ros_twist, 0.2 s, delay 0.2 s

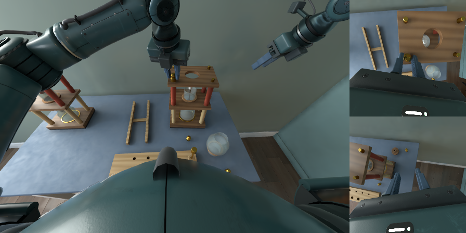R 518 -347 325, 47 18 -86, 35 -94 0, 40. L 491 -18 308, 33 -12 -94, -32 -95 1, 22. Base. Head -3 50. Camera 106 -4 533, 64 -3 -77, -5 -100 0

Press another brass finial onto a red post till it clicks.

right_twist: {linear: {x: 0.000, y: 0.000, z: 0.000}, angular: {x: 0.00, y: 0.00, z: 0.00}}
right_gripper: {position: 0.040}
left_twist: {linear: {x: -0.005, y: 0.000, z: 0.079}, angular: {x: 0.02, y: 0.00, z: -0.02}}
left_gripper: {position: 0.036}
cmd_vel: {linear: {x: 0.000, y: 0.000}, angular: {z: 0.00}}
head: {pan: 0.00, tilt: 0.00}
